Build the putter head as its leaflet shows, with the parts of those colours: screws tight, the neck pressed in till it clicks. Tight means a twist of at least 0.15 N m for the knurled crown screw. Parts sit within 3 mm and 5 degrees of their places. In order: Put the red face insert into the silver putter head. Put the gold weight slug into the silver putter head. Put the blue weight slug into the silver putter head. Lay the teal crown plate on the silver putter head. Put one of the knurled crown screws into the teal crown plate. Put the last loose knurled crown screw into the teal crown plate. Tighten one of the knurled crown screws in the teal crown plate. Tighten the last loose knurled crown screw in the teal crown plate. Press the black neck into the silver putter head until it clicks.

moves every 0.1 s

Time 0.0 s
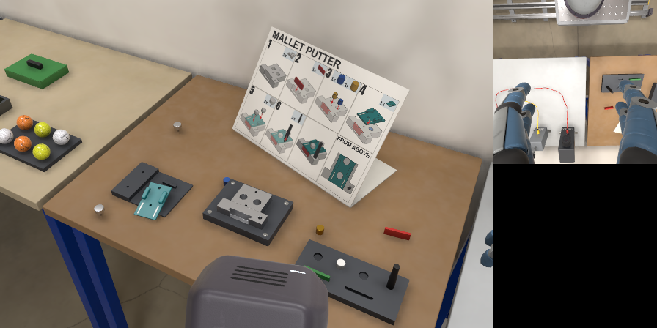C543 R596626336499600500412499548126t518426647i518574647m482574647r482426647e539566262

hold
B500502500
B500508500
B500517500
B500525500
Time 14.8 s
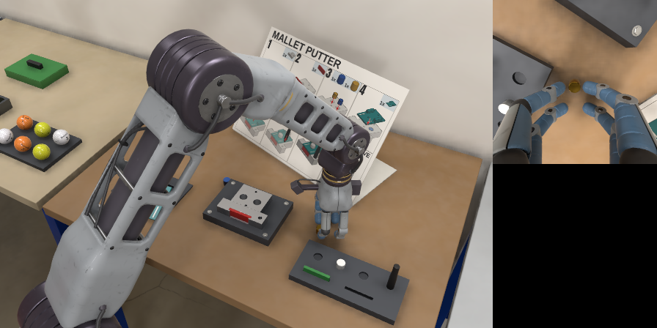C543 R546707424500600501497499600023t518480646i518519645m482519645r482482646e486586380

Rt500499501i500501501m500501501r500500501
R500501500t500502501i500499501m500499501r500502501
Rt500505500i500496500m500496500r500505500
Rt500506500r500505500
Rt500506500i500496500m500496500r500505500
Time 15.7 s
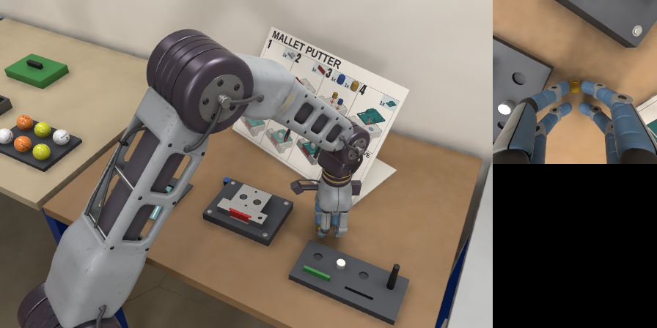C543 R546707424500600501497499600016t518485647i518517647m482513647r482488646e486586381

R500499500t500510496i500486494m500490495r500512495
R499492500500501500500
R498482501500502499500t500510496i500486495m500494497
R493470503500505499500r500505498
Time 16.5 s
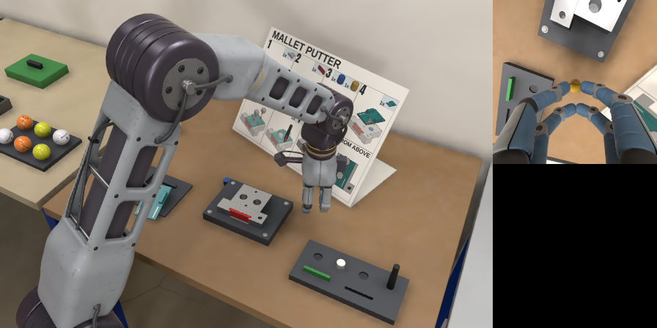C543 R535692429500600501510499599013t518486646i518515646m482508643r482495643e475578377

R453496518500510500500
R453499519500509500500
R453500519501509501500
R455503518501509501500
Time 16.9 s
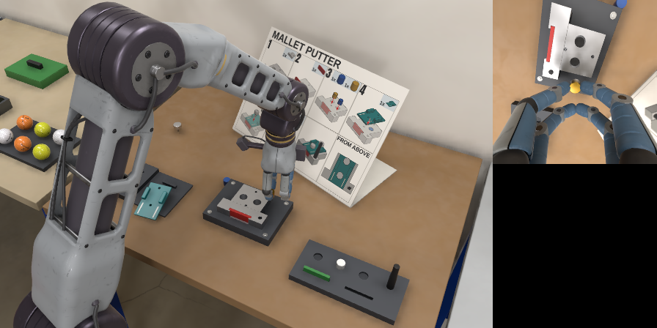C543 R515691437500600501524499597013t518487646i518515646m482508643r482495643e465575377

R459506515500509500500
R472511511
R484513506500502501500
R494510502
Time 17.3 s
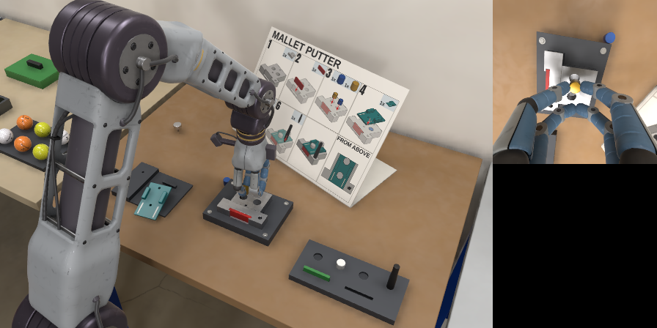C543 R503695441500600500532500595013t518486646i518515646m482508643r482495643e460575380

hold
hold
hold
R500501500
R500503499
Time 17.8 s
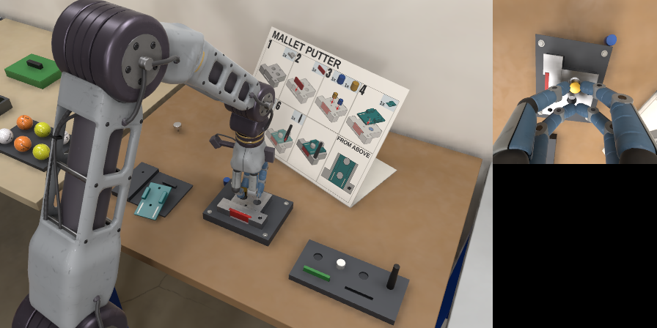C543 R502696442500600501532500595013t518486646i518515646m482508643r482495643e461575381

R500505499500500501500
R500505499
R500504500
R500503500
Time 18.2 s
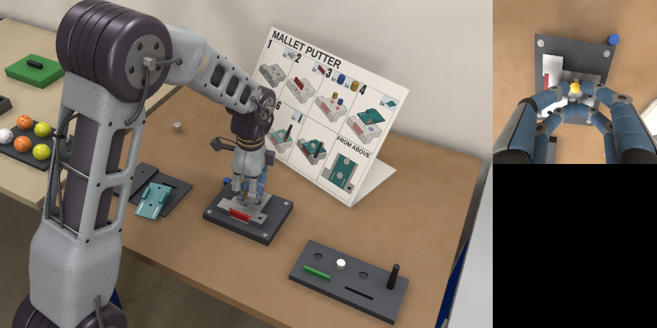C543 R502698441499600501532500595013t518487646i518515646m482508643r482495643e461575381

R500503500
hold
hold
hold
R500501500t500505498i500493497m500497499r500503499
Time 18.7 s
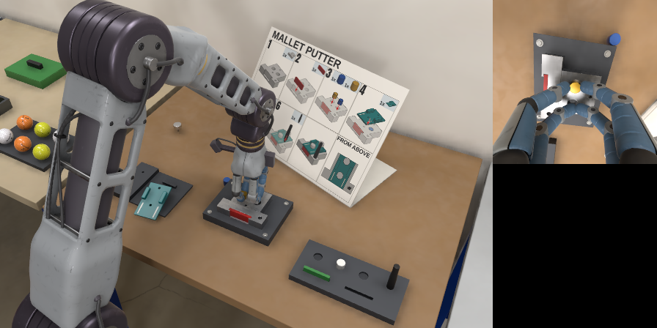C543 R502699441499600501532500595013t518487646i518515646m482508644r482495643e462576382

Rt500501500i500499500m500499500r500501500
Rt500499500i500501500m500501500r500499500
hold
Rt500499500i500501500m500501500r500499500
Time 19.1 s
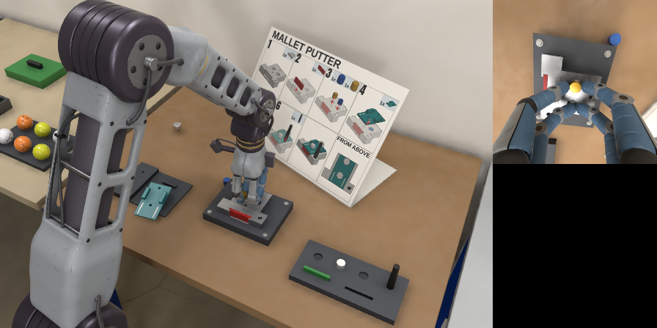C543 R502699441499600501532500595017t518485647i518517647m482509644r482494644e462576382

Rt500499500m500501500r500498500
Rt500495499i500505499m500505500r500494500
R500498500t500492500i500508500m500511502r500486502
R499491502500501500500t500489500i500511500m500515502r500483502
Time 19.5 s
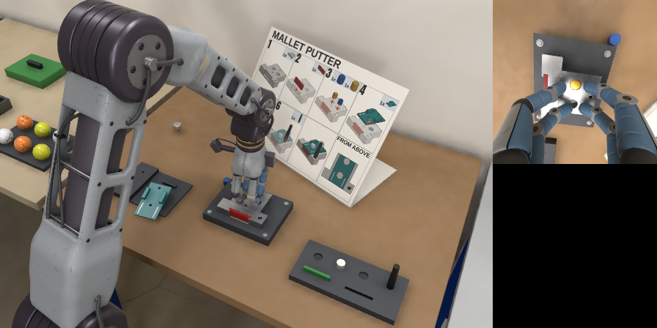C543 R502698441499600501532500595028t518479647i518523646m482516645r482486645e462576382

R497483506500503500500m500514502r500485502
R488481517500508500500t500495500i500504500r500490501
R479486530500514500500m500505501
R472493538500517499500r500497501
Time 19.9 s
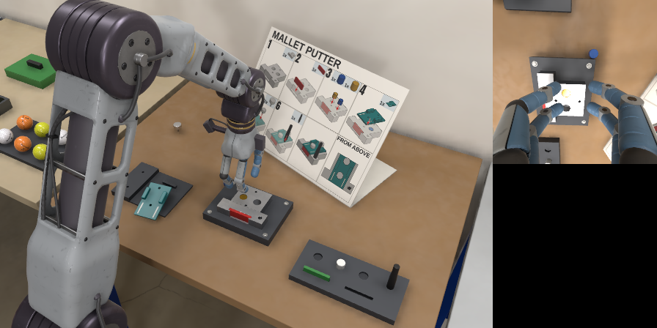C543 R496691450499600501545500589040t518472647i518528646m482527646r482473646e458575382

R471499540500517500500
R472507539500517500500m500501500
R475515535501516500500
R483520523501511500500
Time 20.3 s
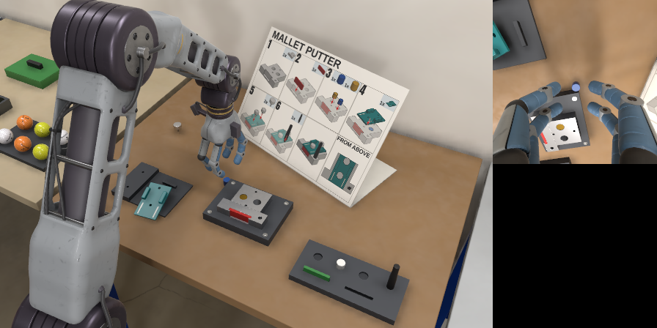C543 R485695465500600501565499576040t518472647i518528646m482528647r482472647e455579392

R492520511501506500500
R498514502
hold
hold
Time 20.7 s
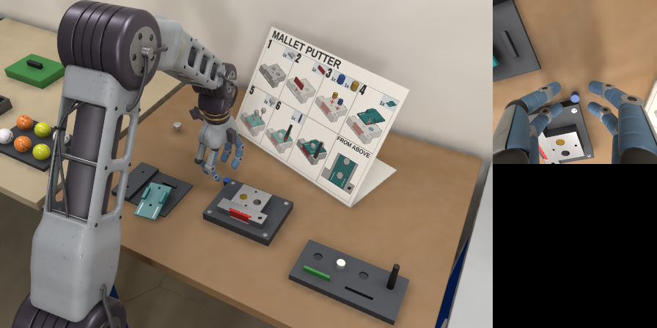C543 R484700467500600501567499574040t518472647i518528646m482528647r482472647e456581396

hold
R500507500t500504500i500497500m500496500r500504500
R500514501t500505500i500495500m500495500r500505500
R500518501m500495500r500505500
R500515500m500497499r500503499
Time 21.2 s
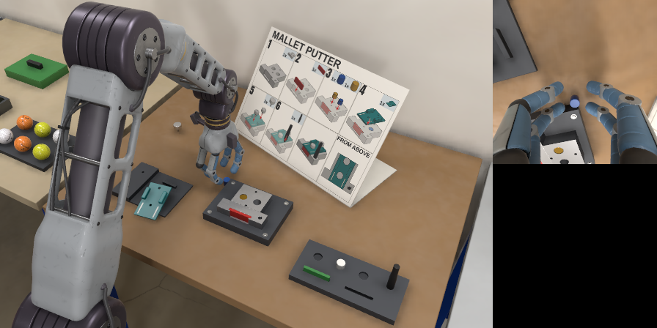C543 R484704467500600501567499574032t518477647i518524646m482524647r482476647e457583398

R500509500t500506498i500493498m500492498r500508498
Rt500501500i500499500m500499500r500501500
R500500500m500501501r500499501
Rt500497501
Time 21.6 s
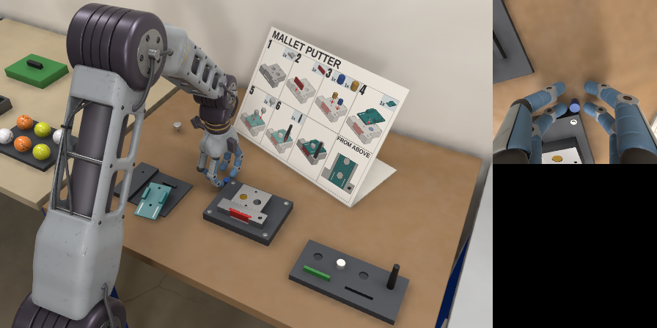C543 R484707467500600501567499574028t518478646i518522646m482522647r482478647e457584399

Rt500501500i500500501m500499500r500501500
R500501499t500505500i500496500m500495500r500505500
Rt500508500i500492500
R500501500t500504500i500495500m500495500r500505500
Rt500505500i500495500m500495500r500505500
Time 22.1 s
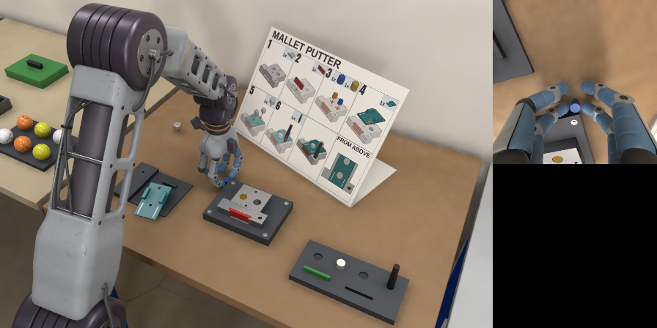C543 R484707467500600501567499574016t518485646i518517647m482517647r482483647e457584399

Ri500495500m500495500r500505500
Rt500502499i500497499m500497499r500503499
Rt500504498i500493497m500492497r500508497
Rt500506497i500490495m500488494r500513494
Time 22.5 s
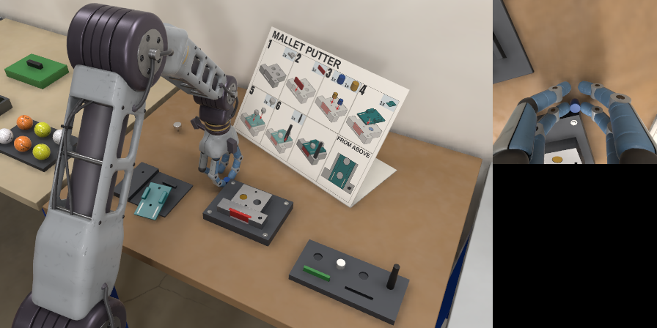C543 R484707467500600501567499574010t518487646i518513646m482516647r482484647e457584399

Ri500491496m500488495
R500498500
R500491500t500502499
R501481499500501500500t500499500i500502501m500492497r500508497
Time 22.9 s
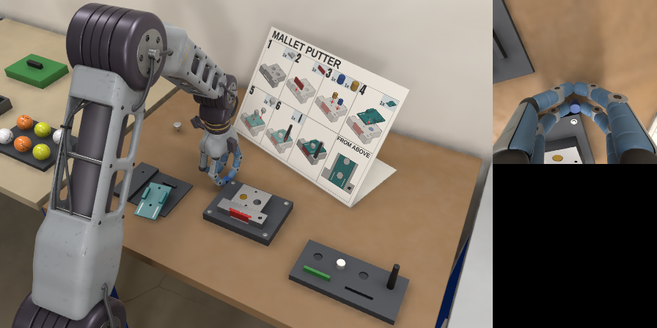C543 R484706467500600501567499574000t518492644i518505643m482515646r482486646e457583399

R503473497500506500500t500496502i500506503m500497499r500503499
R506469494500511500500
R511472488500515500500t500501500i500500499m500492497r500508497
R517479482500517500500t500505498i500493497m500488495r500513495
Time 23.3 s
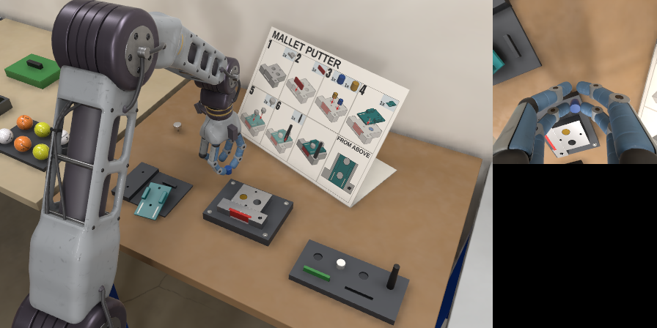C543 R486695465500600501575499567006t518489646i518510645m482515646r482485646e455579392

R521488477500517501500
R522494475500517501500r500512495
R522498474499518500500i500498499
R523500475499518500500t500496501i500506502m500497499r500503499
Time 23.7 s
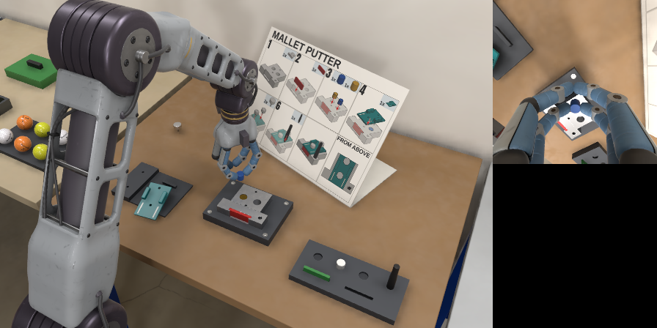C543 R496691454500600501590500543000t518492644i518505643m482515646r482486646e458576385

R523503475500517500500
R522505475500516500500t500498500i500503501m500495498r500505498
R516510481500512500500t500503499i500496498m500489496r500511496
R510514489500507500500t500505498i500493497m500488495r500512495
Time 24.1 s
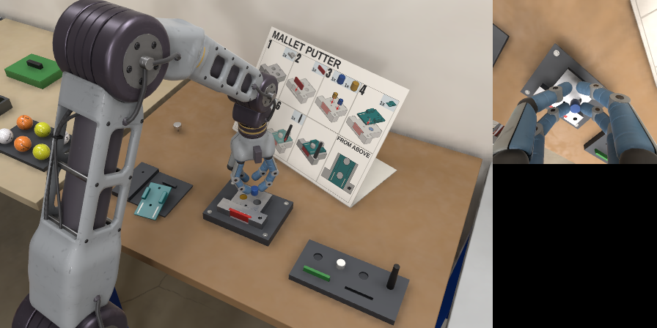C543 R504693444499600501598500522003t518490644i518509644m482515646r482485646e461575381

R504510495m500488496
R501504498
Rt500499501i500501501m500492498r500508498
Rt500496502i500506503m500497499r500503499
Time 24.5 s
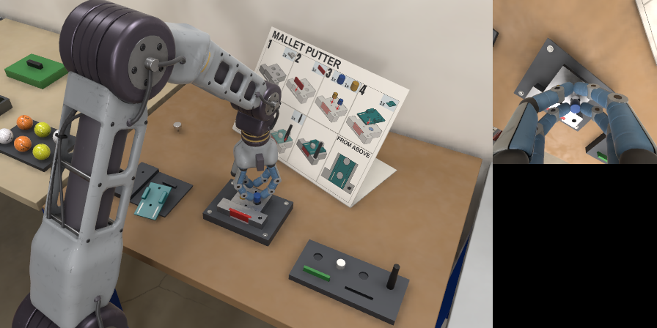C543 R505696443499600501598500520000t518492644i518506643m482515646r482486646e462576382

hold
Rt500500499i500499500m500492497r500509497
Rt500505498i500493497m500488495r500513495
R500501500t500505498
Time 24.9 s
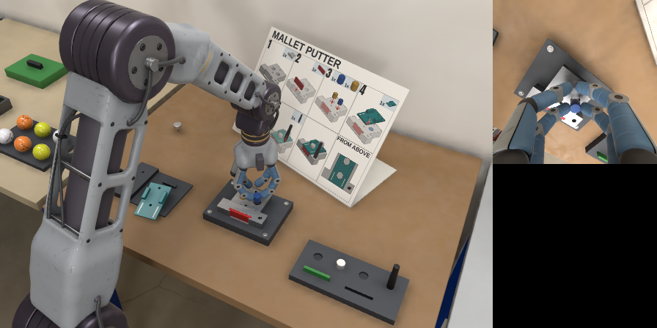C543 R505696443499600501598500520001t518491644i518507644m482515646r482486646e462576382

R500503500501500500500t500503499
R500504500t500500499i500499500m500490497r500510497
R500504500t500495502i500506502m500497499r500503499
R500504500t500496502
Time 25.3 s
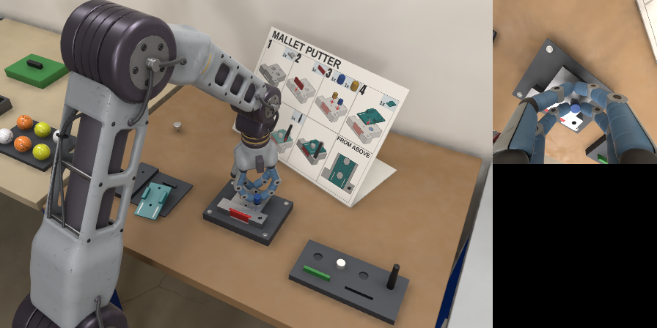C543 R505697443499600502598500520000t518491644i518506644m482515646r482485646e463576382

R500504500t500499501i500502500m500493498r500507497
R500503500t500505498i500494497m500488495r500512495
Rr500512495
hold
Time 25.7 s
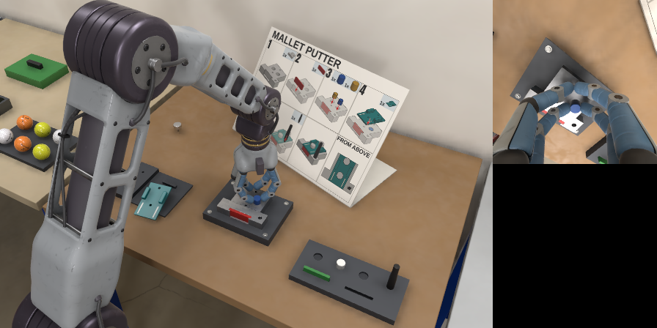C543 R505698443499600502598500520000t518492644i518506643m482515646r482486646e463576382

Rm500488496
Rt500499501i500502501m500492498r500507498
Rt500492502i500508502m500499499r500501499
R500501500t500477503i500524504m500515501r500485501
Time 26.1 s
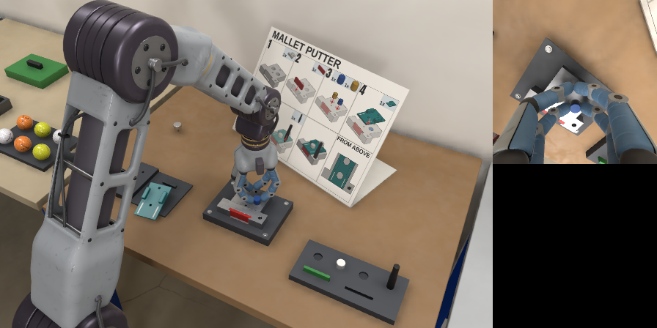C543 R505698443499600502598500520000t518491644i518507643m482515646r482485646e463576382

Rt500466502i500536504m500528501r500472501
Rt500470501i500533502m500529501r500471501
Ri500521500
Rr500489499
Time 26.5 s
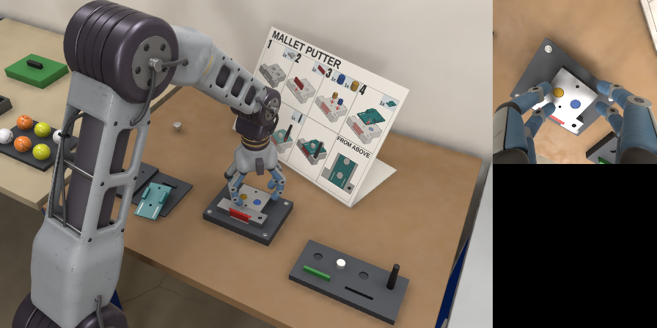C543 R505699443499600502598500520071t518456647i518543647m482543647r482458647e463576383

Rr500496499
hold
R499493500500501500500
R497484500500502500500
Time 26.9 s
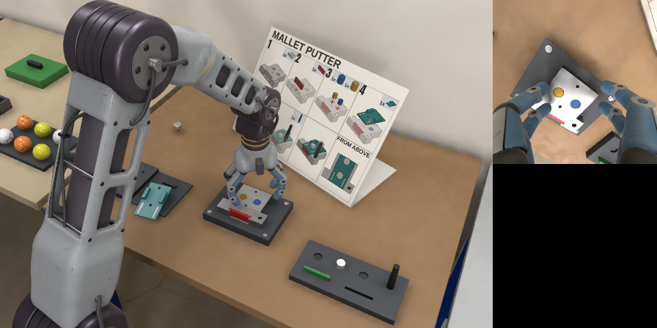C543 R505698443499600502598500519076t518454647i518546647m482546647r482454646e463576382

R484480499501505500500
R468483499501509500500
R455490498500511499500
R450496498500513499500
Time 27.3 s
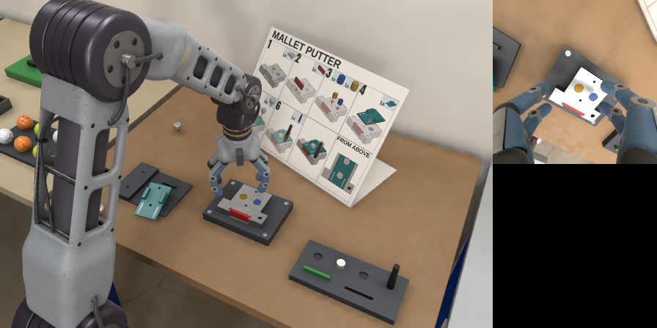C543 R494691443501600503600499508076t518454647i518546647m482546647r482454646e455572376

R448499497501513499500
R448499498501513499500
R448500498501513500500
R448500498501513500500
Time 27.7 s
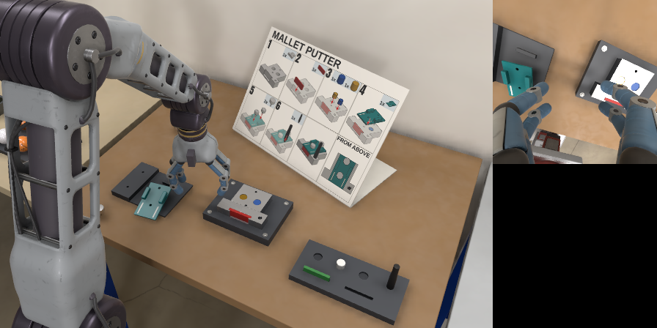C543 R472691442503600504599497489076t518454647i518546647m482546647r482454646e445569371

R448500498501513500500
R448500498500513499500
R451505498500513500500
R455510498501512500500
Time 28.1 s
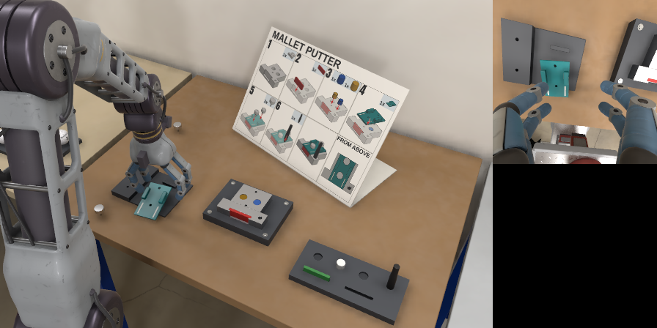C543 R451691441505600503596496471076t518454647i518546647m482546647r482454646e438567368

R469516498500508500500
R483518499
R495514500
hold
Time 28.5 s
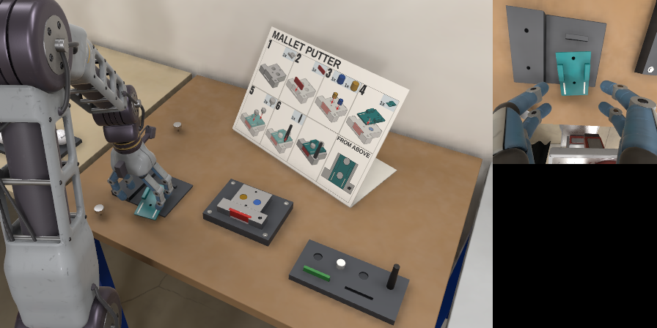C543 R442698440506600503593495464076t518454647i518546647m482546647r482454646e435569372

R500501500
hold
hold
hold
R502507502t500502500i500497500m500498500r500503500
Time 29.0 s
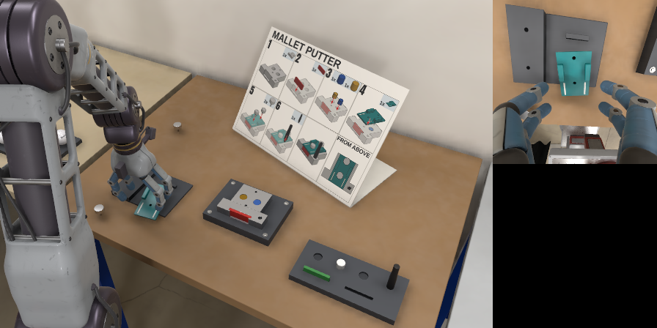C543 R442698440506600503593496464076t518454647i518546647m482546647r482454646e435569373

R503515503500500501500
R503518503t500506500i500492500m500492500r500509500
R502515503t500502500i500498500m500498500r500502500
R501510502t500502500i500496500m500496500r500504500
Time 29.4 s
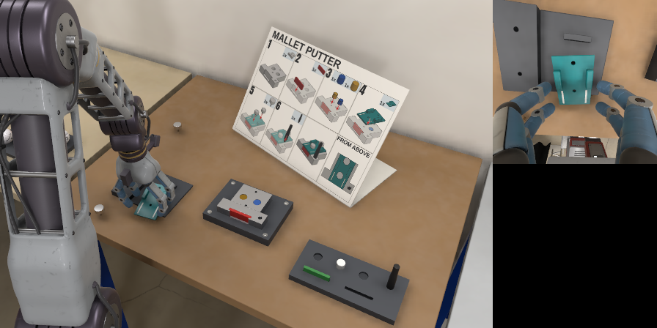C543 R443705442505600503593496464067t518458647i518541647m482541647r482459646e436571379

Ri500502500m500501500r500498500
hold
hold
R500500501t500503500i500496500m500496500r500504500
R500501501t500507500i500491500m500492500r500508500
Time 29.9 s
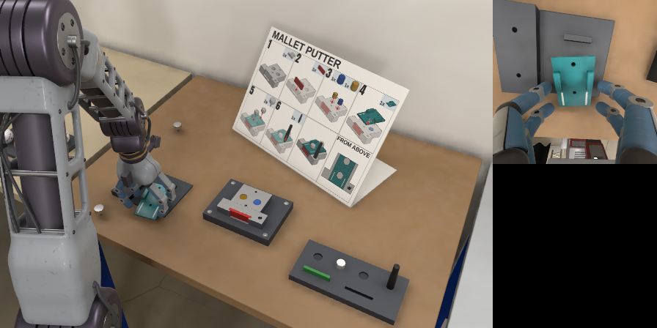C543 R443705442505600503593496464067t518458647i518542647m482541647r482459646e436571380

Rt500510500i500488500m500489500r500512500
Rt500511500i500489500m500490500r500511500
Rt500503499i500496499m500495499r500504499
Rt500508498i500487497m500489497r500510498
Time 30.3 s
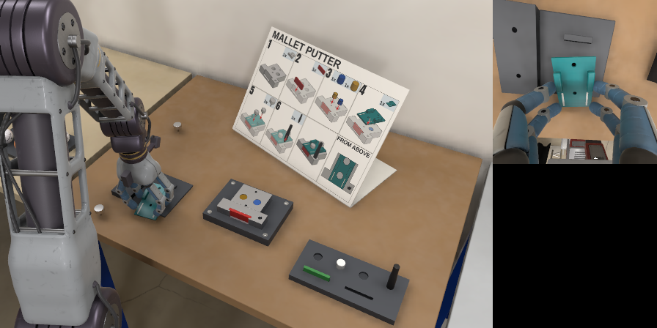C543 R443706442505600503593496464053t518465647i518534647m482530646r482470646e436571380

Rt500514496i500478494m500482494r500517495
Rt500517495i500476493m500481494r500519494
R500498500t500520495i500473492m500484495r500516495
R501489500499500500500t500520495m500491498r500509498
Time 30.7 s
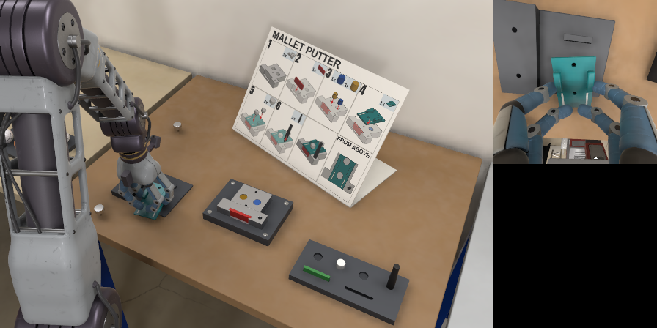C543 R443705442505600503593496464050t518467646i518533646m482510640r482490640e436571380

R503479500499501501500m500496500r500504500
R515469499497502502500i500473493m500500501r500501501
R528466498495503502500t500517496i500475493m500503501r500497501
R543475497494503503500t500515497i500478495m500505502r500495502
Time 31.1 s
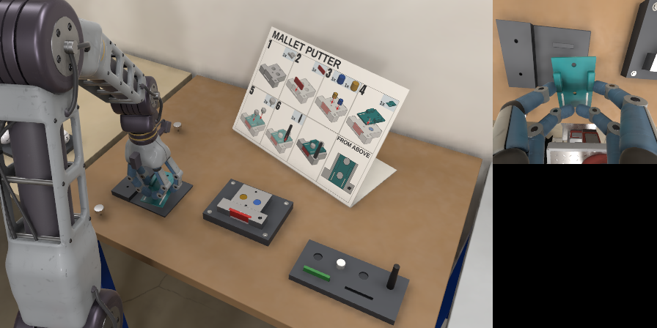C543 R451693441502600498592497461050t518467646i518533646m482509641r482491641e438569373

R552488495494504503500t500514497i500480495m500506502r500493502
R557497495494504504500t500513498i500481496m500506502
R557499495495504503500t500514497m500503501r500497501
R558500495494503503500t500517496i500476494m500497499r500503499
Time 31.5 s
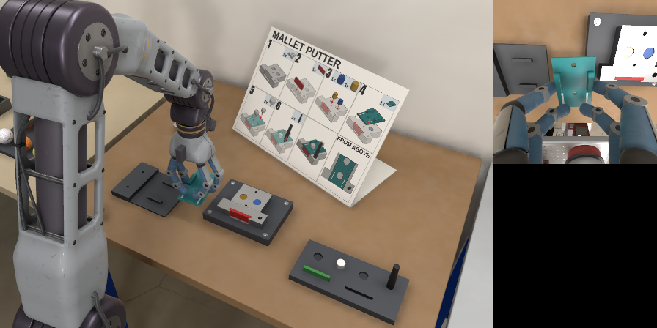C543 R474691439496599490590500456051t518467647i518533646m482515643r482485643e447570376

R557501494494503503500t500518496i500474493m500494498r500505498
R556503494494504503500m500495498r500505498
R552505495495504503500i500475494m500498499r500502499
R538511497t500516497i500477495m500502501r500498501
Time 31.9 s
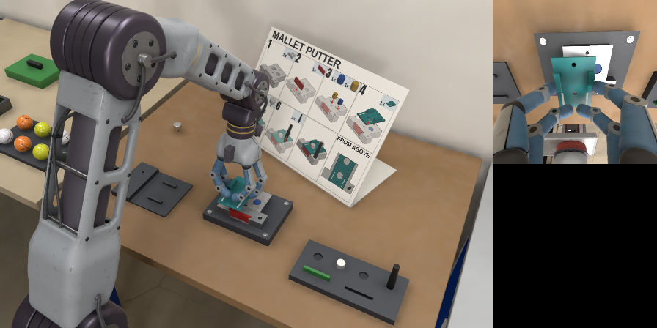C543 R496692437489598483588501452050t518467647i518533647m482510641r482490641e459575382

R522515498t500514497i500480496m500505502r500496502
R508511499t500512497i500481496m500506502r500494502
Rt500511498i500483497m500506502r500494502
hold
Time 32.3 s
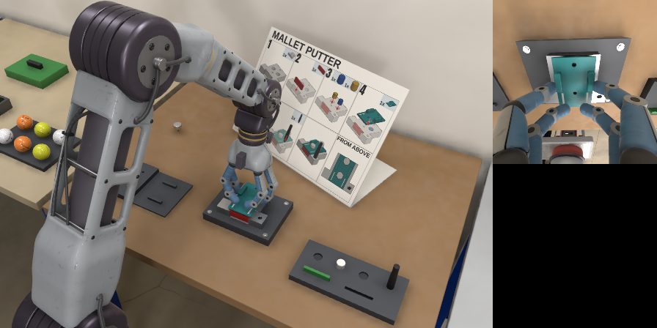C543 R500696436490598483588501452051t518467647i518534647m482516643r482484643e464578385

Rt500513497i500480495m500501500r500499500
Rt500515497i500477495m500496499r500504499
Rt500516496i500476494m500494498r500506498
R500501500i500475493r500506498
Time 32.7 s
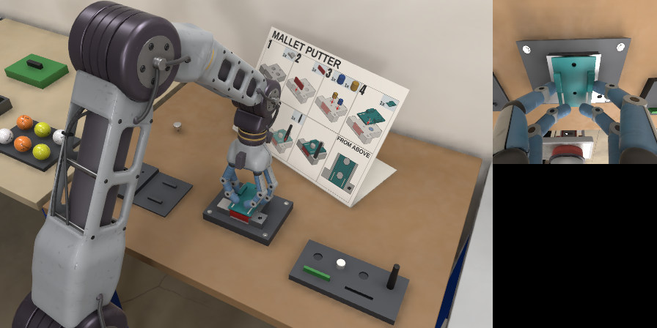C543 R500696436490598483588500452050t518467647i518533647m482513642r482487642e463578385

R500502500499500500500i500477494m500498499r500502499
R500503500t500514497i500479495m500502501r500498501
R500504501t500513498i500481496m500504502r500495502
R500503500t500512498i500483496m500505502r500494502
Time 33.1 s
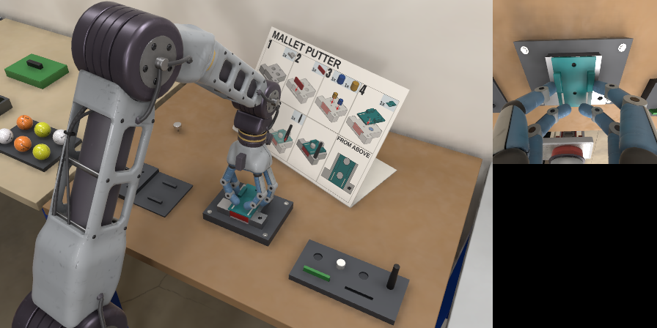C543 R500698436490598482588500452051t518467647i518533647m482514643r482485643e464578386

Rt500511497m500505501
Rt500511498i500484497
Rt500512497i500483496m500501500
Rt500516496i500477494m500495498r500505498
Rt500508499i500488498m500497499r500503499
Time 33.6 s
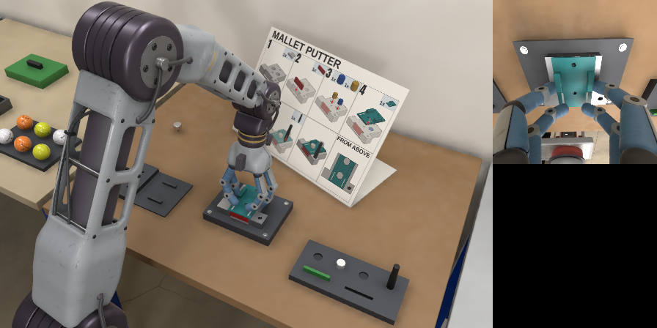C543 R500698436490598482588500452051t518467647i518533647m482517644r482483644e464578386

R500501500t500499500i500500501m500501500r500499500
Ri500501500
Rt500499500m500504501r500496501
Ri500501500m500503501r500497501
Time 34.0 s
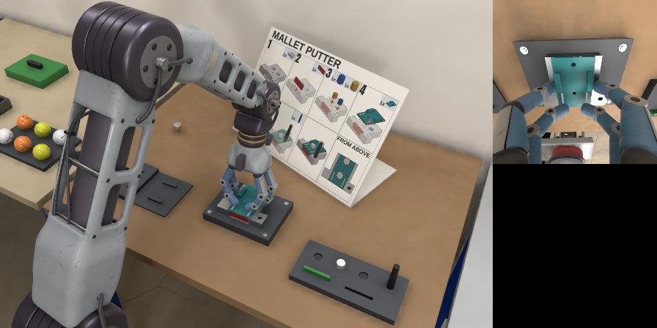C543 R500698436490598482588500452054t518465647i518534647m482517643r482483643e464578386

Rt500499500i500502500m500503501
Rt500495500i500506500m500506501r500494501
Rt500491500i500510500m500515502r500485502
Rt500490499i500514499m500521502r500479502
Rm500519501r500481501
